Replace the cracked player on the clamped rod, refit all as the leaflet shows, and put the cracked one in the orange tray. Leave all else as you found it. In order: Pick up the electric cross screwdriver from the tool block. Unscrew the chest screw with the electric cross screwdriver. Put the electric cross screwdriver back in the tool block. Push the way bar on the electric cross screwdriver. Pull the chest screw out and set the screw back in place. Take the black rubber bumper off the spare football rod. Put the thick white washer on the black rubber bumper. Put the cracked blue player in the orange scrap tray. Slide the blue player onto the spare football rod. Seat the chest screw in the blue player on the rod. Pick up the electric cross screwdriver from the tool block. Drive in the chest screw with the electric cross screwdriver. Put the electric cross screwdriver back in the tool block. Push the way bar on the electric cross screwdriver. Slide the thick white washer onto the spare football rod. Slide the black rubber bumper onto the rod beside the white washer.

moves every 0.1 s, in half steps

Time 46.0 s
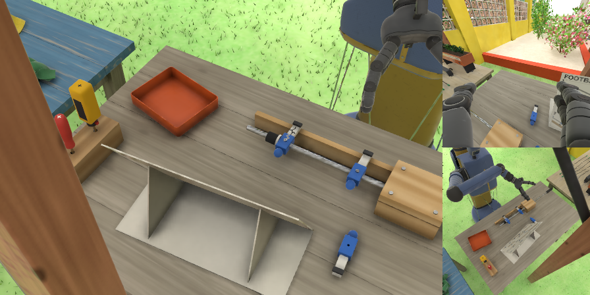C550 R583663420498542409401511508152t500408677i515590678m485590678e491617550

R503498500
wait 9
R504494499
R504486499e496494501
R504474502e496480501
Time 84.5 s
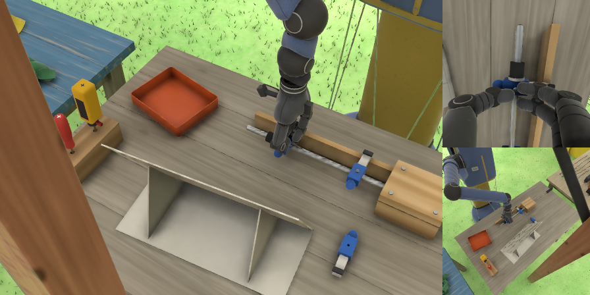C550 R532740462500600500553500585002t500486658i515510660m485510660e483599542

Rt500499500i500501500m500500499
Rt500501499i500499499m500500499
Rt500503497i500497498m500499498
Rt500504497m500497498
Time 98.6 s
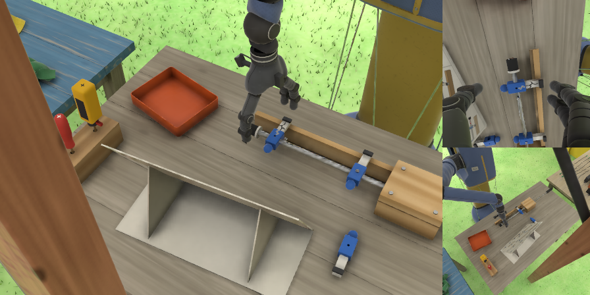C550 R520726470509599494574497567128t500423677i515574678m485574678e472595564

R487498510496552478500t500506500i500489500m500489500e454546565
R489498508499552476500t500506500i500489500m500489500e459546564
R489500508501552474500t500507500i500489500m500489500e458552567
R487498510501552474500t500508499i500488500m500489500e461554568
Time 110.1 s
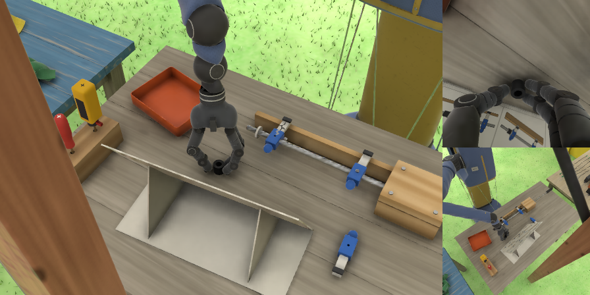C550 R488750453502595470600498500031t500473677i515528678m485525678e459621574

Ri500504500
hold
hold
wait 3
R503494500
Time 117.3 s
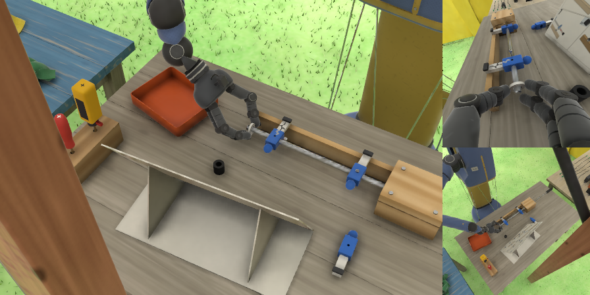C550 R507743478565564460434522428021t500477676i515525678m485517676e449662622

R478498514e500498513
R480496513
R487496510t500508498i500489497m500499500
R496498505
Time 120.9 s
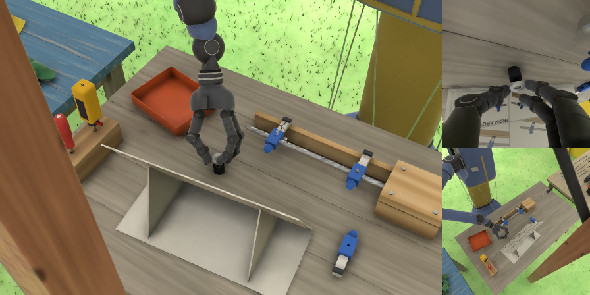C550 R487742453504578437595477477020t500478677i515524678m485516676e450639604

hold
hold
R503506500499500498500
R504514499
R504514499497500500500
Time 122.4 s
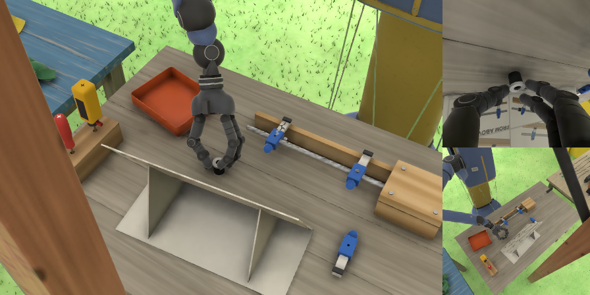C550 R488747453504577436594476477024t500476677i515527678m485517676e450642605

Rt500492500i500508500m500510501
Rt500491500m500513502
Ri500503500m500511502
Rt500496500m500507501
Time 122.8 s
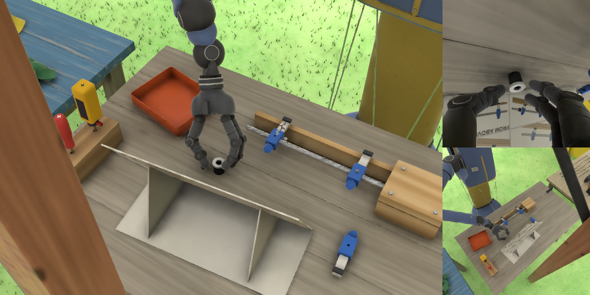C550 R488747453504577436594476477043t500467677i515534678m485530678e450642605

hold
Rm500502500
hold
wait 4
R503488500
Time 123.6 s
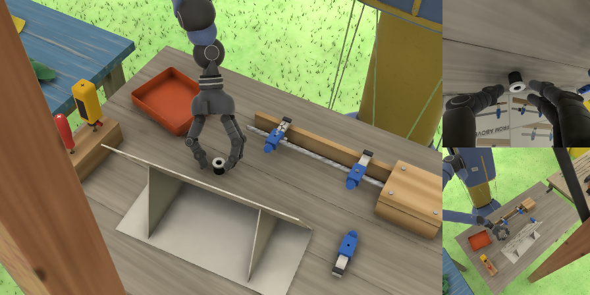C550 R488747453504577436594476477046t500465677i515533678m485533678e450642605

R503474500
R503460500
R503450500e500472507
R504458499
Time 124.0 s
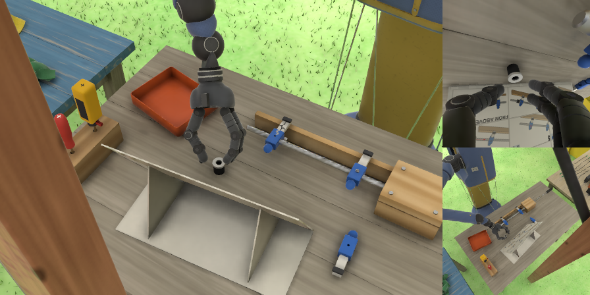C550 R488739453504576436594476477046t500465677i515533678m485533678e450638606

R504480499
hold
hold
R503496500
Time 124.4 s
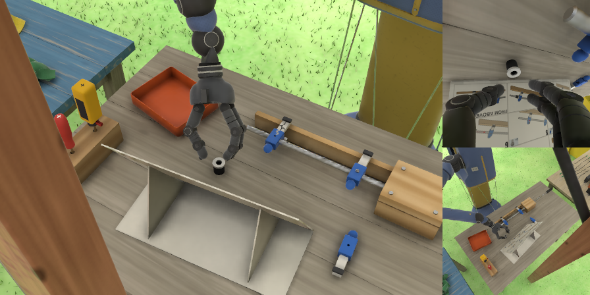C550 R488737453504577436594476477046t500465677i515533678m485533678e450637606

Rt500497501i500503501m500503501
Rt500483505i500517504m500517504
Rt500468505i500534504m500537504
Rt500455500i500548499m500543500
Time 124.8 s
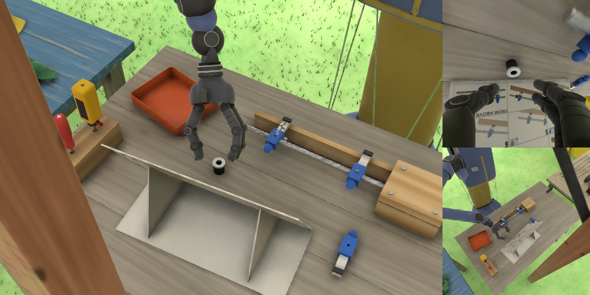C550 R488737453504577436594476477080t500448682i515550683m485551682e450637606

Rt500463496m500539496
Rt500476495i500524495
Rt500489497
Rt500494498
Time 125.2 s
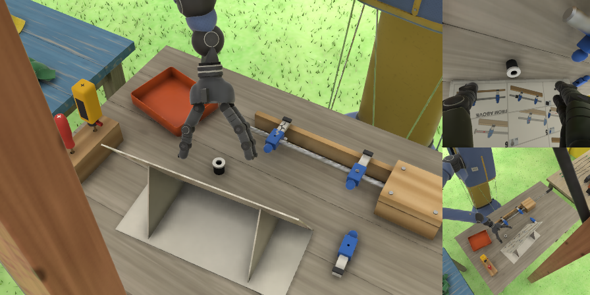C550 R488737453504577436594476477152t500410678i515589679m485589679e450637606

Rt500498499
R508492501504494505500t500508500i500492500m500493500
R519480505510484513500t500505501i500499500m500499500
R529466508516474521500t500504502i500497501m500497501
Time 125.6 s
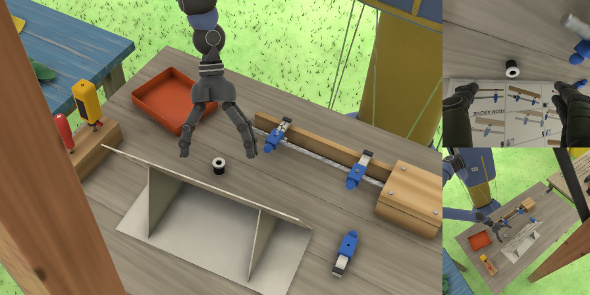C550 R489735453505579438596480482149t500414677i515585679m485585679e450634604

R533456510519466525500t500503499i500497499m500497499
R540456512524462525500t500502498i500496499m500497499
R542460516527460525500t500501498i500497499m500498499e524422436
R545466516527456525500t500502499i500497499m500497499e529422430
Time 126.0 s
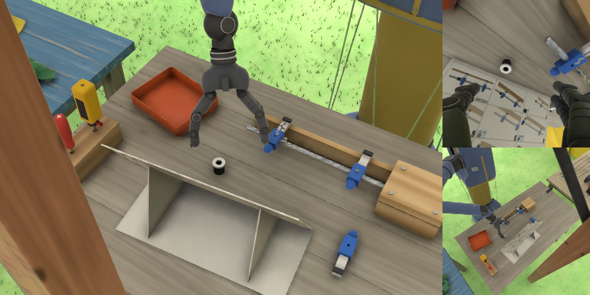C550 R497727457504588452600500509144t500416676i515582678m485583678e454619593

R549472515527454525500t500503501i500497501m500497501
R553482517527454522500t500502500i500499500m500498500
R557490519526454518500t500502501i500497501m500498501
R559494521527454515500t500506502i500494501m500495501
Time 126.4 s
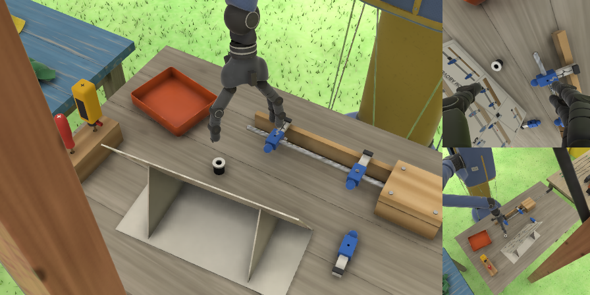C550 R508723461502595470589511544138t500419677i515579678m485580679e462606579

R559496521528452514500t500501500i500499500m500499500e545454423
R559496521528452511500t500499499i500502499m500501499e547456424
R557498519526454508500e547464426
R551504517522458506500t500498499e542476433
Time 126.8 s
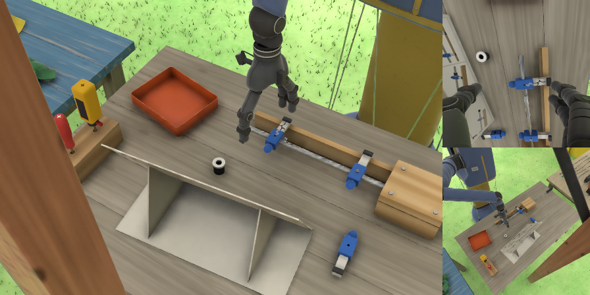C550 R520723466501599490566507575136t500420677i515579678m485579678e472596563

R541514514518466504500i500501500e534494442
R526520508514480502500
R511522504
R504518502
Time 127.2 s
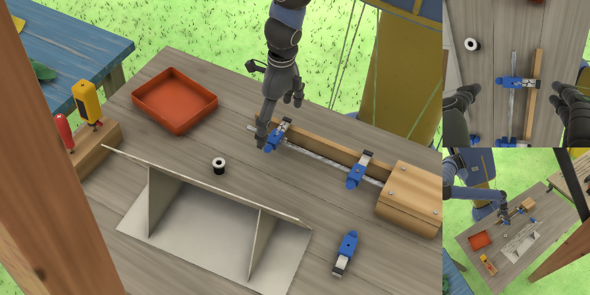C550 R526728469500600500553500585138t500419676i515580678m485579678e477595554

R504510502500500500500
R504504502
hold
hold
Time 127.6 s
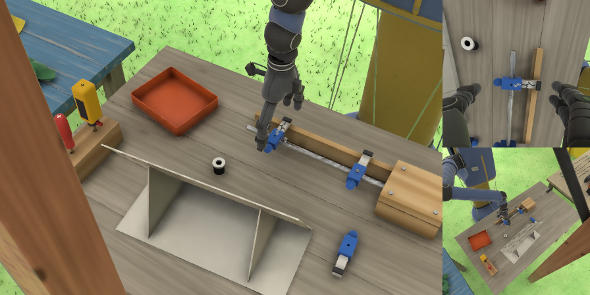C550 R526730469500600500553500585138t500419676i515580678m485579678e476597554

hold
R502512499
R503528500
R503538500
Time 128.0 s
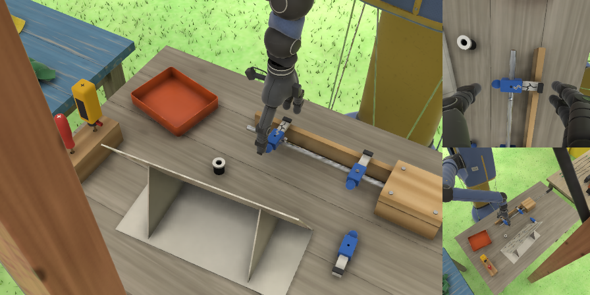C550 R526734469500600500553500585138t500419676i515580678m485579678e476599553

R503538500
R504532502
R504522499e500514493
R504510499
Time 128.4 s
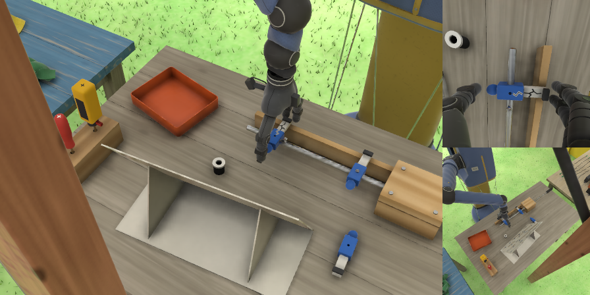C550 R526741469500600500553500585138t500419676i515580678m485579678e476604551

hold
hold
Rt500509500i500491500m500492500
Rt500513500i500488500m500488500
Ri500488500m500488500
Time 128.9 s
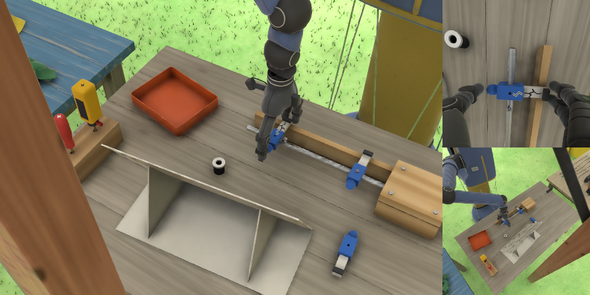C550 R526741469500600500553500585123t500427676i515572678m485572678e476604551

Rt500506500i500495500m500495500
Rt500498500i500499500m500499500
Rt500498502i500496501m500496501
Rt500503502i500492501m500493501
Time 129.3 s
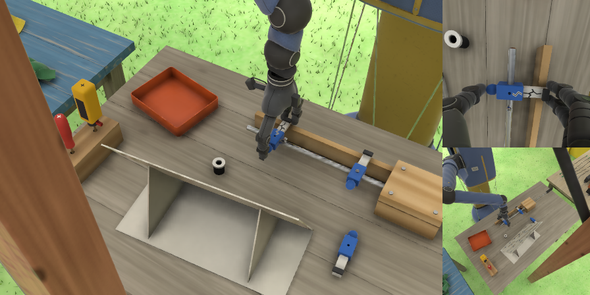C550 R526741469500600500553500585118t500429677i515569678m485569678e476604551

Rt500508502i500490501m500490501
hold
Rt500510500i500487500m500487500
Rt500510500
Rt500510500
Ri500488501
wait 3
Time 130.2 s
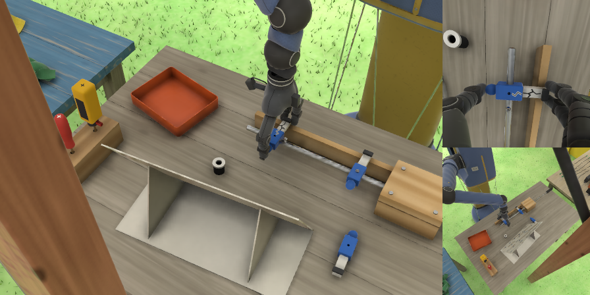C550 R526741469500600500553500585113t500431677i515566678m485566678e476604550

R488498507
R473498518
R459498526
R450498530t500509501i500489501m500490501
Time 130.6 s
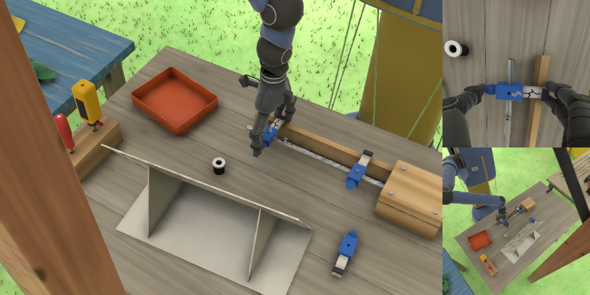C550 R521741472500600500553500585113t500430677i515566678m485566678e473604555

R449498532
R449498532e478498544
R449496532e480496546
R450492530m500489501e481498545
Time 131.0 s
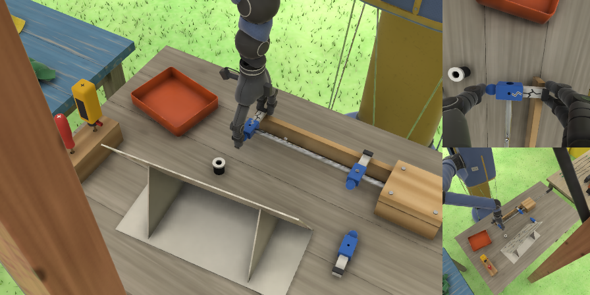C550 R509741479501600500553500585113t500431677i515566678m485566678e468603565

R455470527e485486549
R457448526497496502500e488472554
R447452536492482509500e485470572
R430468546485468517500e480480589
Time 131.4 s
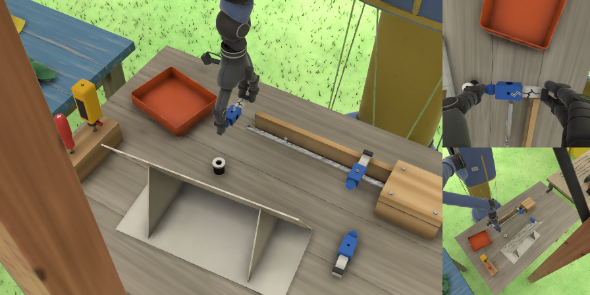C550 R497733486498600497547504588113t500429677i515565678m485565678e464598579

R420482551486460518500e468512603
R415488550491456517500e465534602
R411494548498454511500i500492500m500492500e472530592
R412492547505454506500e478534580
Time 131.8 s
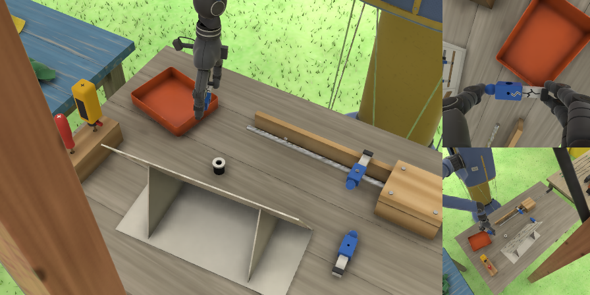C550 R478731496490599487514514598113t500429677i515565678m485565678e457601601

R414490545513456500500e483532561
R416492544518456494500e493516533
R429496536517462489500t500508501i500493501m500493501e499502508
R448504527514472489500
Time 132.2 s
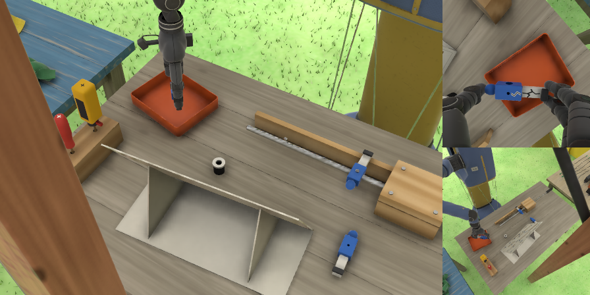C550 R459730506497600496482504598113t500429677i515565678m485565678e455604610

R471512515509486496500t500507501m500494501
R494516505504496499500t500509501
R501514502t500510501i500492500m500492500
R503508500t500511501
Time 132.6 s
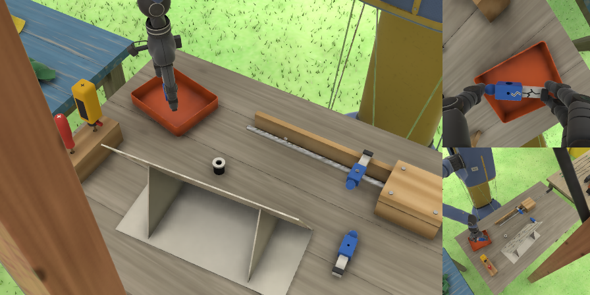C550 R455734508501600500475500597114t500429677i515565678m485565678e455606609

Ri500491500
Rt500510501i500492501
Rt500509501i500493501m500493501
Rt500508501m500494501
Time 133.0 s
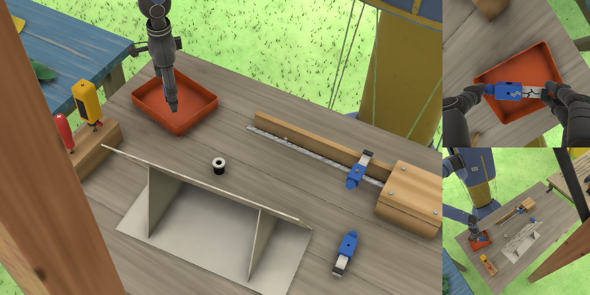C550 R455734508500600500476500597114t500429677i515565678m485565678e455606608

R504500502i500494501
R508510507498502501500t500509501i500493500
R513524513498504501500t500510501i500492500m500492500
R511534512500506500500t500511501i500491500m500491500
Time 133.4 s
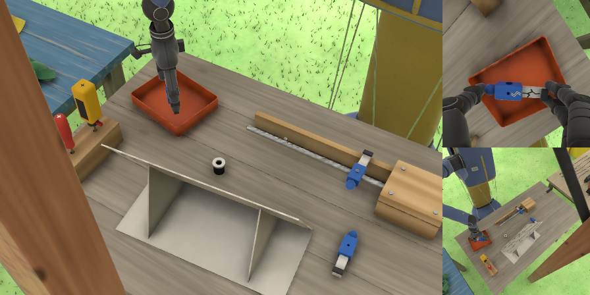C550 R456739510500600500478500597113t500429677i515565678m485565678e454608610

R508540507m500492500e490538497
R505542504t500510501i500492501e487552503
R501538502t500509501i500493501m500494501e488550501
R501528502t500508501i500494501e495528496
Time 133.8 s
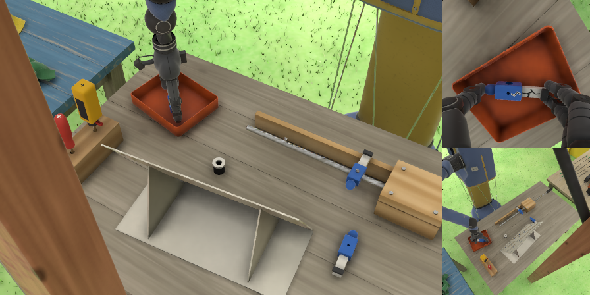C550 R457748511500600500479500598114t500429677i515565678m485565678e452617609

R503518500
R504508499t500509501i500493500m500493500
R504504499t500511501i500492500m500492500
R503502500i500491500
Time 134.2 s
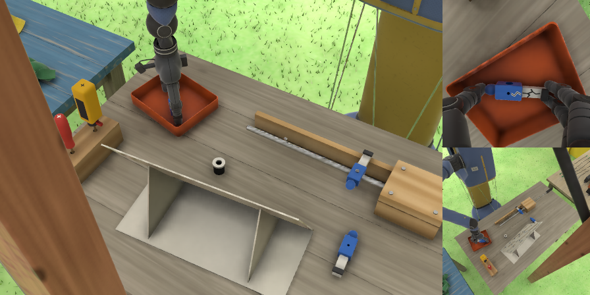C550 R457750510500600500479500598114t500429677i515566678m485565678e452618608

R503502500498500501500
Rt500509501i500492501
Rt500506501i500495501m500495501
Rt500504501i500496501m500496501
Rt500501500i500499500m500499500
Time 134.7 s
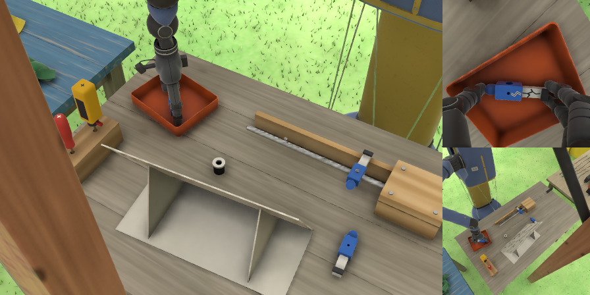C550 R457750510499600501479499598115t500428677i515566678m485566678e452618608

Rt500499500i500501500m500501500
Rt500498500i500502500m500502500
Rt500497500i500503500m500503500
Rt500496500i500505500m500505500
Ri500507500m500507500
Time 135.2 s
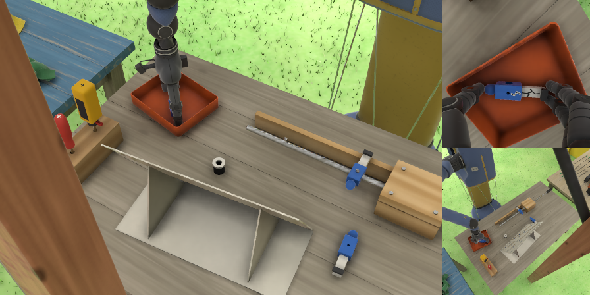C550 R457751510499600500479500598122t500424677i515569678m485569678e452618608

Rt500499499i500506500m500507500
Rt500501499i500504500
hold
Rt500502500
hold
R502496503
R502482503m500500501
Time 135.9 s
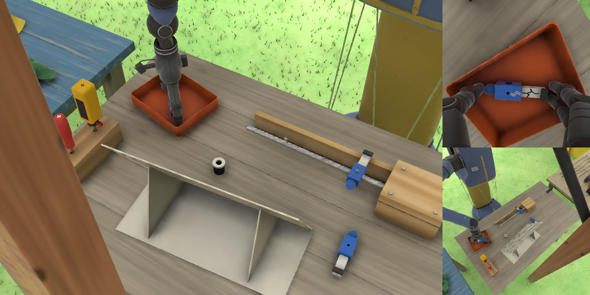C550 R457750511499600500479500598126t500426676i515574678m485575678e452618608

R503462500i500499500m500498500
R504442499i500498500
R508432497500504500500m500498500
R521438484497518502500
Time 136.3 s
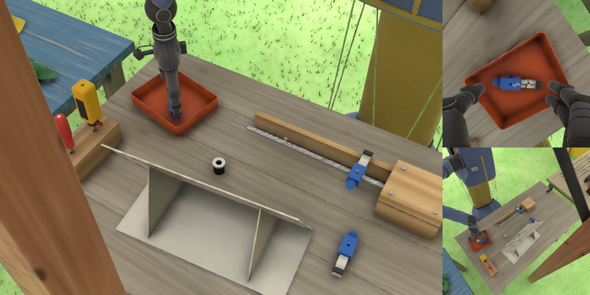C550 R458738510499600499482501598124t500426676i515573678m485573678e453613612

R535446466492532503500
R545462453491544504500e503492478
R553474444486552505500e504494469
R558478441485556504500
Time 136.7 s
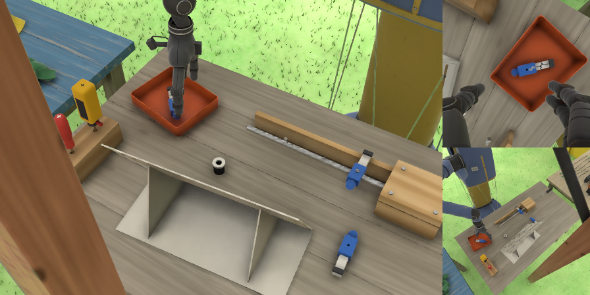C550 R468731499494599491517510598124t500426676i515573678m485572678e454610608

R558478444484556502500
R556478445483554501500
R556478442482554499500
R558480441480554497500e506502458
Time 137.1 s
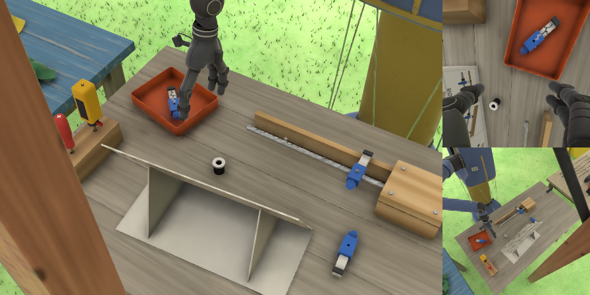C550 R480726486488598482556522580124t500426676i515573678m485572678e455611599

R558484441481554495500e508502454
R558484441484554492500e508506448
R558486441486554491500e510508444
R557488439484552489500e512510443
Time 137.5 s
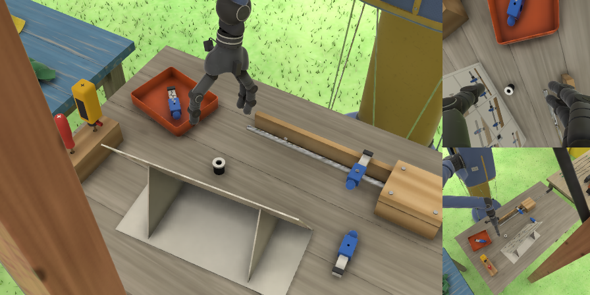C550 R492724472485596476585525546124t500426676i515573678m485572678e458611586

R558492441485554487500e514514442
R558492441486554485500e517516437
R558494438488554484500e517518437
R558496438489552483500e518518438
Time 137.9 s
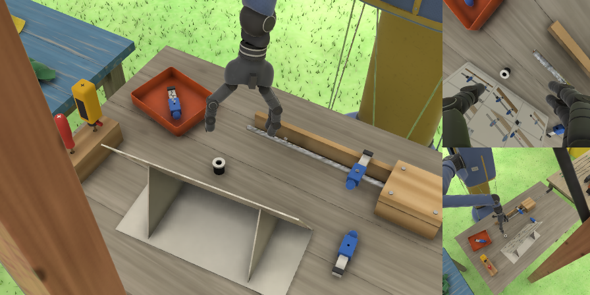C550 R505723459485595473598517505124t500426676i515573678m485572678e462613572

R557498439488552481500e521522439
R558498438490554480500e523526437
R558496438491552482500e522524440
R558498438491552482500e525522441
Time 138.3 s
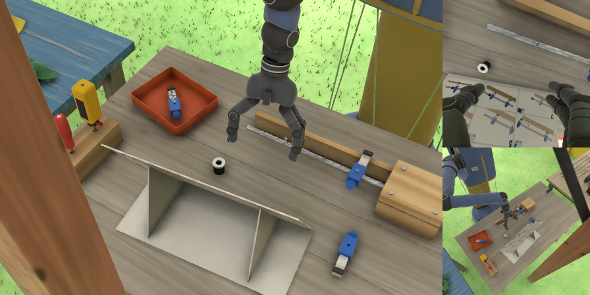C550 R517723445488595472593501464124t500426676i515573678m485572678e468617557

R558498438491554482500
R558498438491554482500
R557498439491552482500
R557496439493552480500e538504444
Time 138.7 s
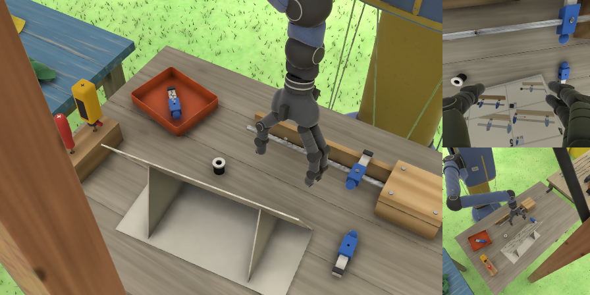C550 R530723431490595471569486429124t500426676i515573678m485572678e476622543

R560498440493554480500e545484443
R560496437493554480500e542502446
R558498438493552480500e539526445
R557498439493552480500e538530448
